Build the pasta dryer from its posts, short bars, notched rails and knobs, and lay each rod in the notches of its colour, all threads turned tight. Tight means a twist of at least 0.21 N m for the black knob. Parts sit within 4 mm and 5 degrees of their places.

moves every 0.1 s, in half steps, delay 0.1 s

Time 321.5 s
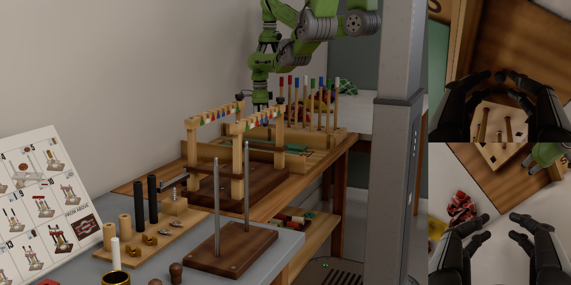C515 R558565817497600498411496455033t518475646i518525647m482524646r482475647e607525761 L546620764504600501518498598029t519523647i518477646m482478646r482523647e568541692

L507528499500506500500t500499500i500501500m500500501r500499500
L504526499t500494499i500508498m500508498r500492498
L503526498t500499501i500499501m500500501r500501501
L502522499t500497499i500505499m500505499r500495499
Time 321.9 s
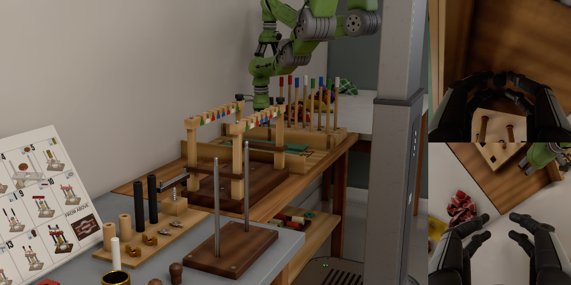C515 R558565817497600498411496455033t518475646i518525647m482524646r482475647e607525761 L548627765504600501522498598018t519517646i518484645m482483645r482516645e568541694

L500512497t500502500i500497501m500498501r500503501
Li500498501m500498501
Lt500502501r500503501
Lt500499501i500502501m500502501r500498501
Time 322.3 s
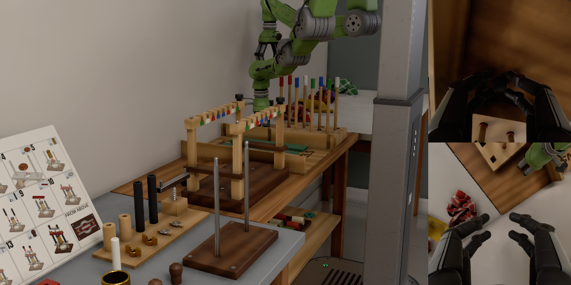C515 R558565817497600498411496455033t518475647i518525647m482524646r482475647e607525761 L548629765504600501522498598021t519519646i518482647m482482647r482518646e568541694

Lt500496500i500505500m500505500r500496500
Lt500495500m500506500r500495500
Lt500495500i500506500m500506500r500494500
Lt500495500i500504500m500504500
Lt500498499i500504498m500504498r500496498
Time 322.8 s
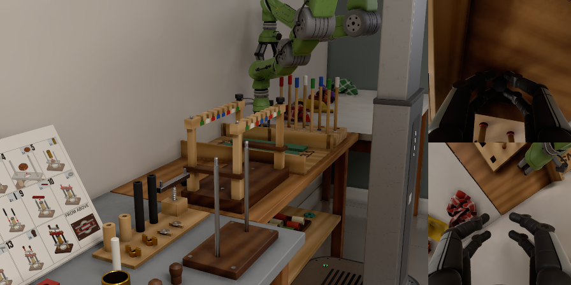C515 R558565817497600498411496455033t518475646i518525647m482524646r482475647e607525761 L548629765504600501522498598011t519514647i518487647m482488647r482513647e568541694

Lt500492497i500512495m500512495r500488495
Lt500499500i500502500m500502500r500498500
Lt500497499i500505498m500505498r500495498
Lt500493498i500510496m500510496r500489496
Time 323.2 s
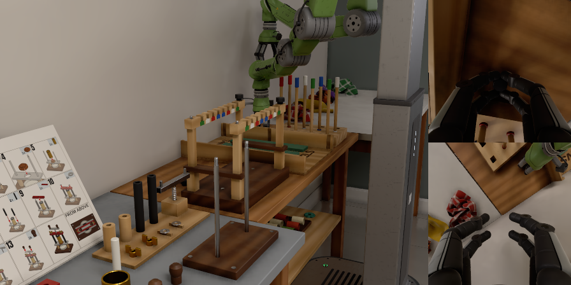C515 R558565817497600498411496455033t518475647i518525647m482524646r482475647e607525761 L548629765504600501522498598000t519509645i518493645m482493645r482508645e568541694

Lt500493497r500489495
Lt500495498i500507497m500507497r500492497
Lt500497499i500504499m500504498r500495498
L500496497t500499500i500501500m500501499r500498499
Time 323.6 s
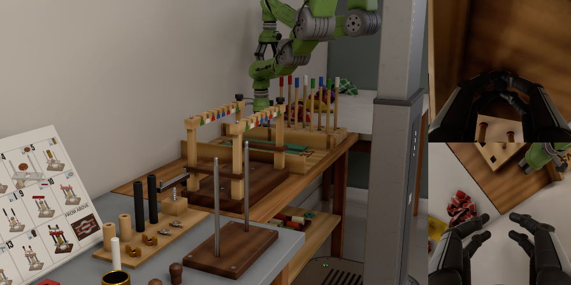C515 R558565817497600498411496455033t518475646i518525647m482524646r482475647e607525761 L548629765504600501522498598000t519507645i518495645m482494645r482507645e568541694

L500476497t499500500i500500501r500499500
L500450497i500499500m500500501
L498426494502492506500t500501500r500500501
L494412489503482510500i500499500m500499500
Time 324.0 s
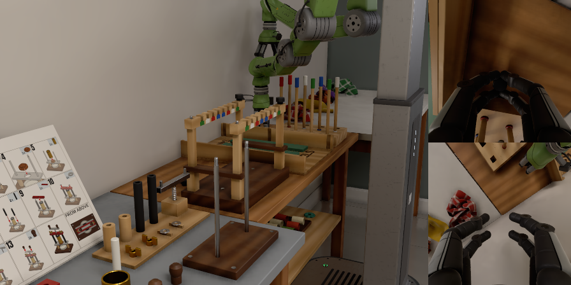C515 R558565817497600498411496455033t518475646i518525647m482524646r482475647e607525761 L547624765504600502522498598000t519508646i518493646m482493645r482507646e569541693

L481404479502474516500m500499500r500501500
L466404470502468516500i500499501
L448414457504466518500
L434430445504466518500i500499500
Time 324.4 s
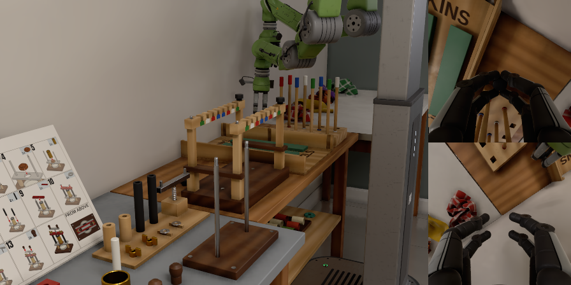C515 R558565817497600498411496455033t518475646i518525647m482524646r482475647e607525761 L543605761493600504505496600001t519509646i518492646m482492646r482508646e571542685

L426448436504468518500m500499500
L421458432504468518500
L419466427504468518500
L418472425505466516500i500501500m500501500r500499500
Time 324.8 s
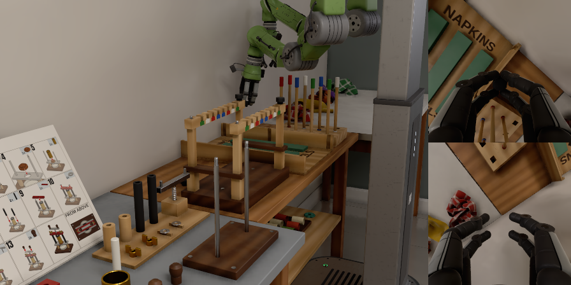C515 R558565817497600498411496455033t518475647i518525647m482524646r482475647e607525762 L528593750480598505483491598002t519509646i518491646m482492646r482509646e571542676

L418478422507468515500t499499500i500502499r500498499
L419480421507470515500m500502499
L424480417507470515500
L426476416507470515500i500501500m500501500r500499500
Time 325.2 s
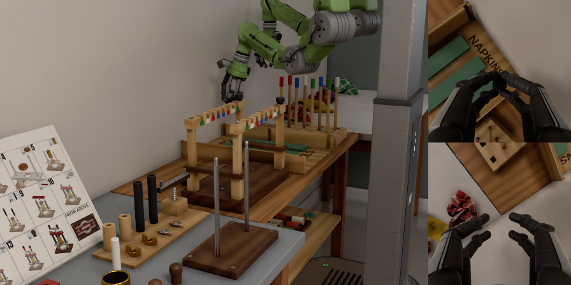C515 R558565817497600498411496455033t518475646i518525647m482524646r482475647e607525762 L510587734469595505462483591001t518509646i518492646m482492646r482508646e570544667

L427472415507472512500t500501500m500500501
L432470414507472509500i500500501r500501500
L437466414507474509500
L443462412507474509500
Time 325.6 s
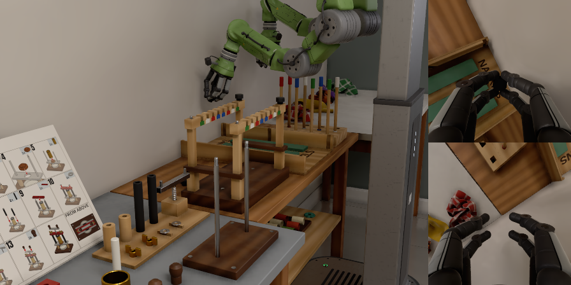C515 R558565817497600498411496455033t518475646i518525647m482524646r482475647e607525762 L495582717460592503446474580002t518509646i518492646m482492647r482508646e570546660

L446456410507476509500m500499499
L451454409508478507500i500500499
L454452409507478505500m500499500
L458450408508480504500r500499500
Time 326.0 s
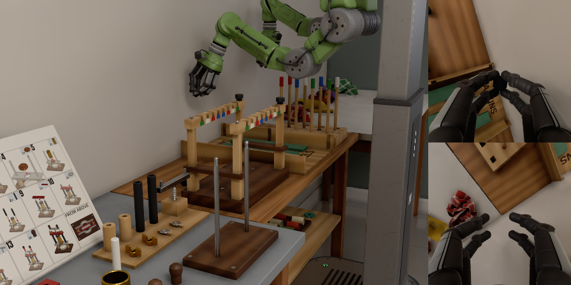C515 R558565817497600498411496455033t518475647i518525647m482524646r482475647e607525762 L484574700455589502436467569002t518510646i518492647m482492646r482509646e570545656

L462450407507482502500t500498499i500503499m500503499r500497499
L465448405507482502500t500497499i500504498m500505498r500495498
L470448404507482499500
L475450400506484498500i500503499m500503499
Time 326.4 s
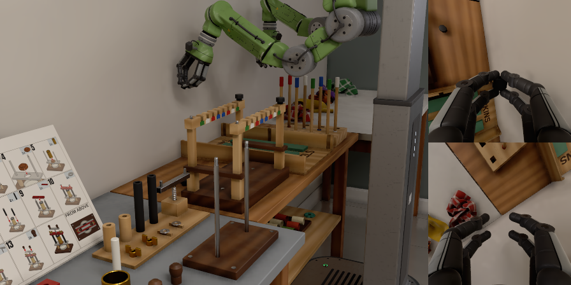C515 R558565816497600498411496455033t518475646i518525647m482524646r482475647e607525762 L474562679453588501427461556000t518509646i518492646m482492646r482508646e567543653

L480452398505486496500r500497499
L485456397506488495500i500502500m500502500
L490464393506490495500t500499500m500501500r500498500
L497474390505490493500i500501500r500499500
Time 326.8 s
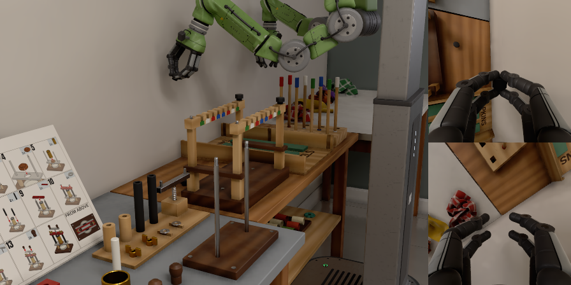C515 R558565816497600498411496455033t518475647i518525647m482524646r482475647e607525762 L469552657456590501420460546000t519508646i518492646m482493646r482508646e561538649

L506486388504490492500t500500501m500500499
L514496389503492490500i500500499r500500499
L524510392503494488500m500499500r500501500
L534520394503494488500
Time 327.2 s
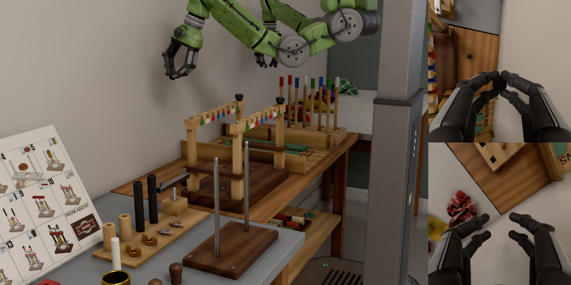C515 R558565816497600498411496455033t518475647i518525647m482524646r482475647e607525762 L470549634461592502416463539001t519509647i518492646m482492645r482508646e558534642

L543526400500496487500t500500499
L549530405500498487500i500500501
L556530407500498484500
L562528410500498484500
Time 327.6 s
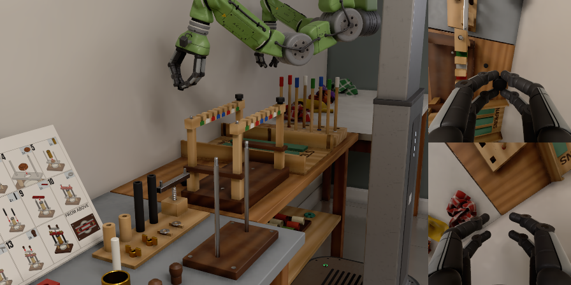C515 R558565816497600498411496455033t518475646i518525647m482524646r482475647e607525762 L478555613470595503412471536002t519509646i518491646m482491646r482509646e560532636

L567522414499500483500
L571518416498502481500i500501499
L574512416496502482500
L575506418496502482500
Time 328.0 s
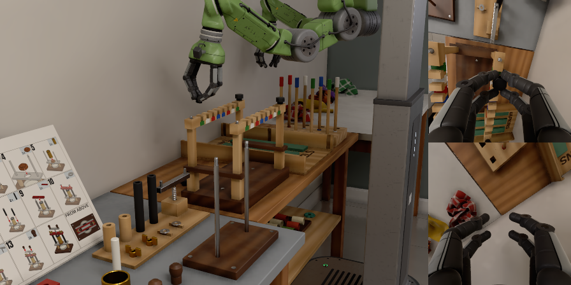C515 R558565816497600498411496455033t518475647i518525647m482524646r482475647e607525762 L492560594481598503409482536002t519509646i518491647m482491646r482509646e562529631

L574502423495504481500m500501500r500499500
L571498428495506481500t500499500i500502500m500502500r500498500
L561498442496508485500
L546498456497508490500e502490486
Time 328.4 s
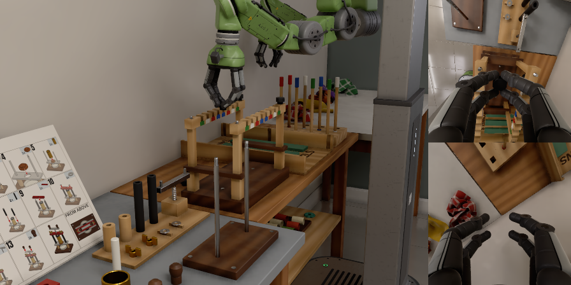C515 R558565816497600498411496455033t518475647i518525647m482524646r482475647e607525762 L507561578494600501408494539002t519509646i518492646m482492646r482508646e564523627

L526508475497506492500i500501500m500501500e499504493
Re498498501 L511518491r500500499e498514497
L504516499i500500499m500500499
Lt499500500
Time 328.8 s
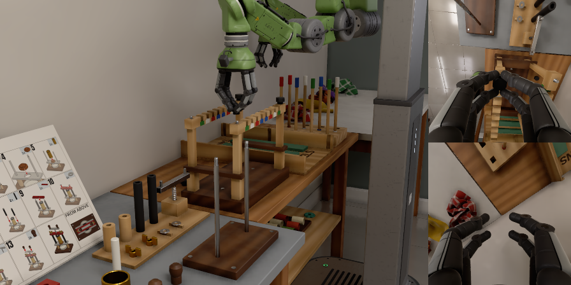C515 R558565816497600498411497455033t518475646i518525647m482524646r482475647e607525762 L514563571500600500410500543001t519509646i518492647m482492646r482508646e564523625

L502500499500500500500m500499500
hold
hold
hold
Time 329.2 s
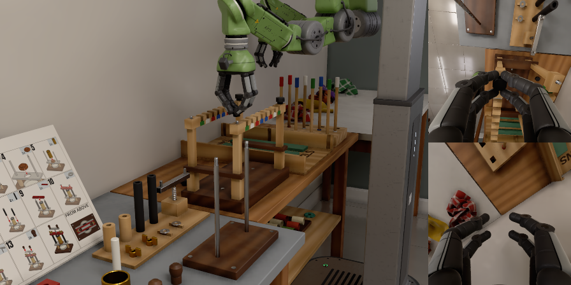C515 R558565816497600498411497455033t518475646i518525647m482524646r482475647e607525762 L514564571500600500410500543002t518509646i518491646m482491646r482509646e564524625

hold
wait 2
L504498502
hold
Lt500501500
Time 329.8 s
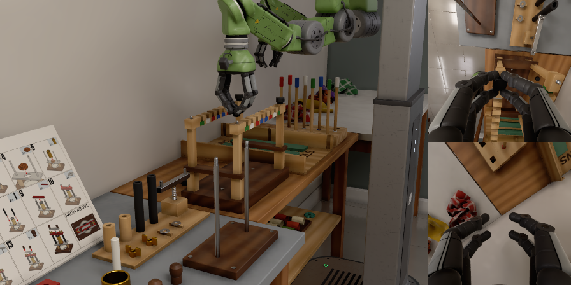C515 R558565816497600498411497455033t518475646i518525647m482524646r482475647e607525762 L514564571500600500410500543002t518509646i518491646m482491646r482509646e564524625

hold
hold
Lt500498500i500502500m500502500r500498500
Lt500497499i500503499m500503499r500497499
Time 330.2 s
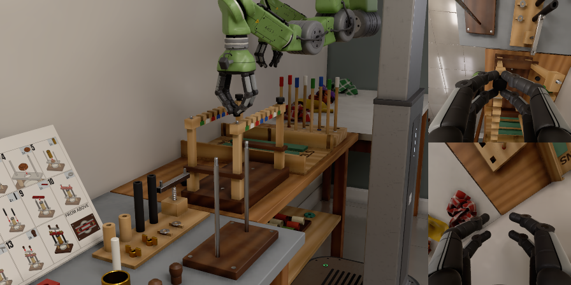C515 R558565816497600498411497455033t518475646i518525647m482524646r482475647e607525762 L514564571500600500410500543002t518510646i518491646m482491646r482509646e564524625

Lm500504499
Lt500499499i500502499m500502499
Li500501500r500499500
Lm500500499
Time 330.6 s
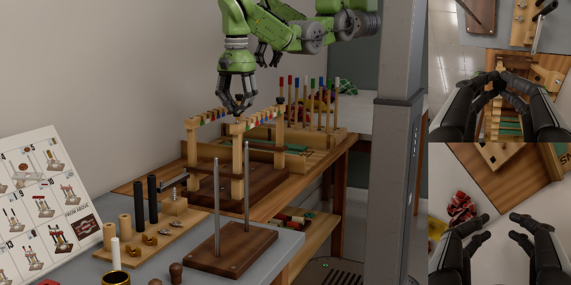C515 R558565816497600498411497455033t518475647i518525647m482524646r482475647e607525762 L514564571500600500410500543000t518508646i518492646m482492646r482508646e564524625

L503500500t500500501i500500501r500500501
L503508500m500499500
L502514499503500500500
L502514499i500500499
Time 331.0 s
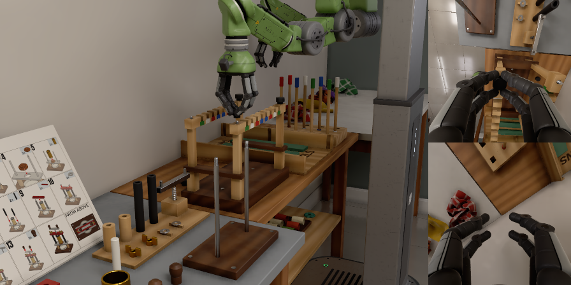C515 R558565816497600498411497455033t518475646i518525647m482524646r482475647e607525762 L514565571500600500410500543002t518509647i518491647m482491646r482508647e565524625

L500512497r500500499
L502510499
L503508500500502500500
L503506500500516500500r500501500
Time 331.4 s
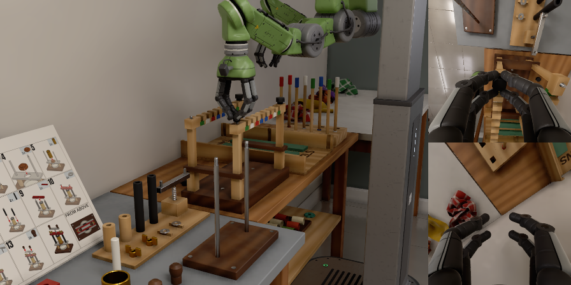C515 R558565816497600498411497455033t518475646i518525647m482524646r482475647e607525762 L514568571500600501410499543002t518509647i518491646m482491646r482508646e564526625

L503504500500534500500
L503502500500550500500
L503502500500560500500
L503502500500564500500t500500499
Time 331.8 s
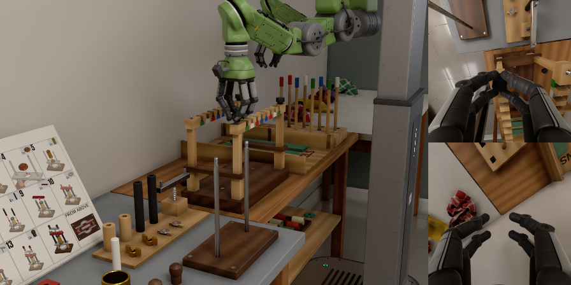C515 R558565816497600498411497455033t518475647i518525647m482524646r482475647e607525762 L514568571500600501425500566002t518509647i518491646m482491646r482509646e565525625

L503500500501562502500
L502500499501540502500
L502500499i500501500m500501500r500499500
Lt500498499i500504499m500504499r500496499
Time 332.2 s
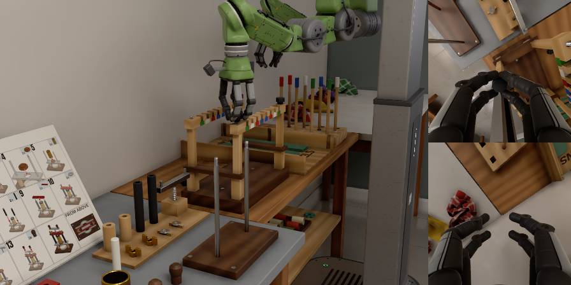C515 R558565816497600498411497455033t518475646i518525647m482524646r482475647e607525762 L514568571500600501453499588002t518509646i518491646m482491646r482509646e565522625

Lt500497499i500505498m500505498r500494498
Lr500495498
Lt500501499i500500499m500500499r500499499
Lt500507501i500492501m500493501r500507501
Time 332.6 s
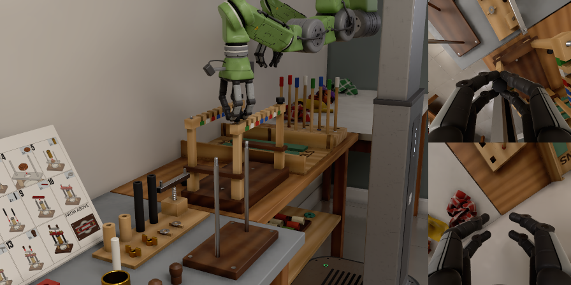C515 R558565816497600498411497455033t518475646i518525647m482524646r482475647e607525762 L514568571500600501453499588000t519508646i518493645m482492645r482508646e565522625

L503500500500494500500t500511501i500488501m500488501r500512501
L503500500500480500500t500510501i500488501m500488501r500512501
L502498499500446500500r500507500
L502498499499410498500m500497500
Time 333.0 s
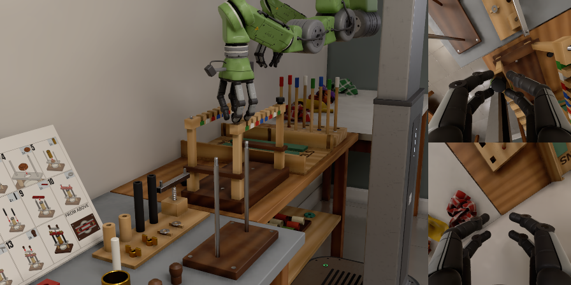C515 R558565816497600498411497455033t518475646i518525647m482524646r482475647e607525762 L514569571500600502443499582022t519519647i518481646m482481646r482519647e565523625

L503498500499392498500i500499500
L503500500500390500500
L502498499500390500500e499508498
L502498499502388499500
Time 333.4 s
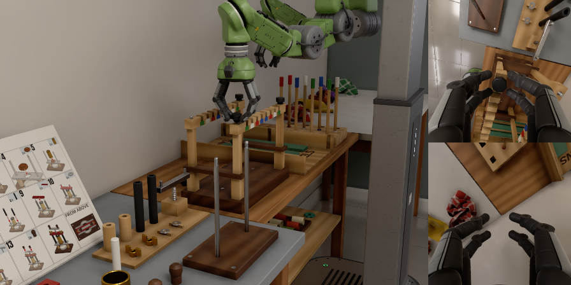C515 R558565816497600498411497455033t518475646i518525647m482524646r482475647e607525762 L514569571500600501402500519026t519521647i518479646m482479646r482521646e564527625

L501500502502388499500e499500498
L503500500499388498500e500500500
L503498500499390498500e501498502
L503500500500390500500e499500498
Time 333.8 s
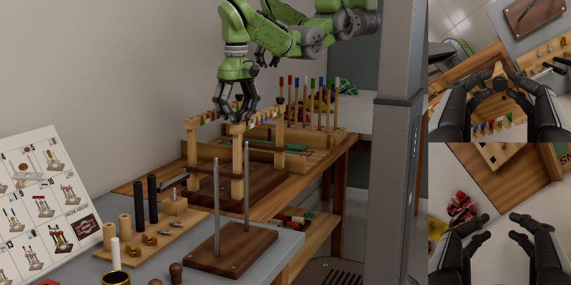C515 R558565816497600498411497455033t518475646i518525647m482524646r482475647e607525762 L514568571500600501419501442026t519521647i518479646m482479646r482521646e564527624

L503498500502390499500e499498498
L503500500502388499500e499498498
L502498499499388498500e499498498
L502500499499388498500e499500498
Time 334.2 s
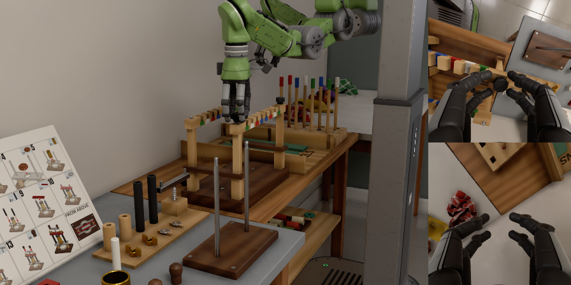C515 R558565816497600498411497455033t518475647i518525647m482524646r482475647e607525762 L514569571500600501486501401026t519521647i518479646m482479646r482521646e564527624

L503498500500388500500e500500500
L503498500500388500500e499500498
L503498500502388499500e498500497
L503500500502388499500e499500498
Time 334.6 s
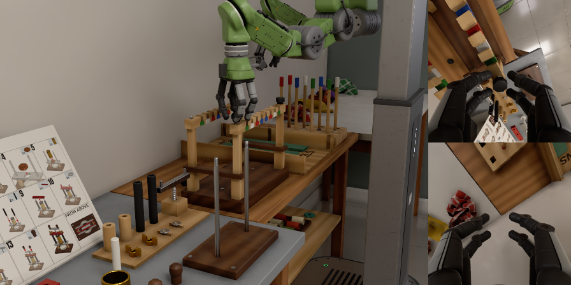C515 R558565816497600498411497455033t518475646i518525647m482524646r482475647e607525762 L514568571500600501563501422026t519521647i518479646m482479646r482521646e564527625

L502500499500390500500e500500500
L502498499499390498500e499500498
L503498500500388500500e499500498
L503498500500388500500e500500500
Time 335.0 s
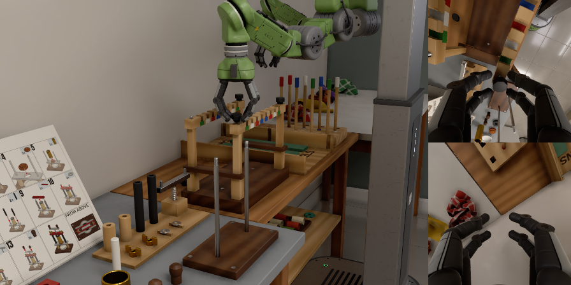C515 R558565816497600498411497455033t518475646i518525647m482524646r482475647e607525762 L514568571500600501600500492026t519521647i518479646m482479646r482521646e564527624

L503498500500388500500e500500500
L503498500502390499500t500497500i500502500m500502500r500498500e499500498
L503500500502390499500t500497499i500504499m500504499r500496499e499500498
L502500499499388498500t500491497i500513496m500513496r500487496
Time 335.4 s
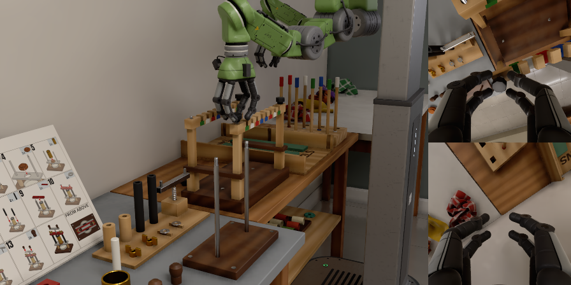C515 R558565816497600498411497455033t518475646i518525647m482524646r482475647e607525762 L514568571500600501575499567023t519519647i518480646m482480646r482520646e564527624

L502498499499388498500t500497500i500503500m500503500r500497500e498512497
L502498499500396500500t500496499i500505499m500505499r500495499
L503498500500434500500t500489496i500514494m500514494r500485494
Lt500498502i500501502m500501502r500499502
